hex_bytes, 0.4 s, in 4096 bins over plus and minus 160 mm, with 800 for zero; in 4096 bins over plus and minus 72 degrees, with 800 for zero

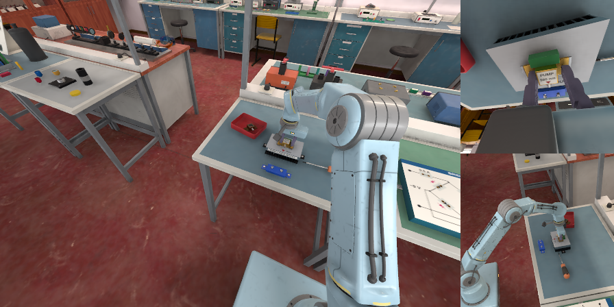R 230 534 554, -1 100 0, 91 1 -42, 36. Camera 599, 0 75 67, 100 0 0

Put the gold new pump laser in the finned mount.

7FE7E376981180580081C
